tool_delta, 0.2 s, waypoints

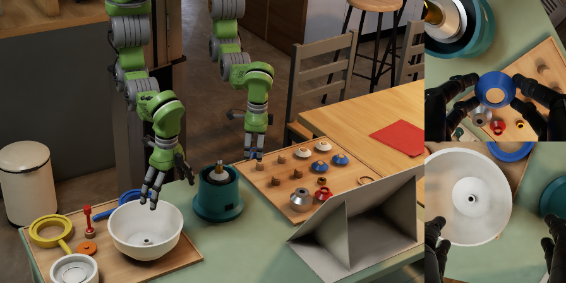R -102 961 1291, 0 100 0, 66 0 75, 126, tips 18 -74 147, 18 74 147, -18 74 147, -18 -74 147. L 147 980 1520, 1 100 0, 16 0 99, 43, tips 19 30 146, 18 -29 147, -18 -29 146, -18 29 146. Base. Camera 1144, 1 53 85, 100 -2 0

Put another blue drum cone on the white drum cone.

R500500500 L536468474501501500485t500496499i500507499m500507499r500493499 B500500500
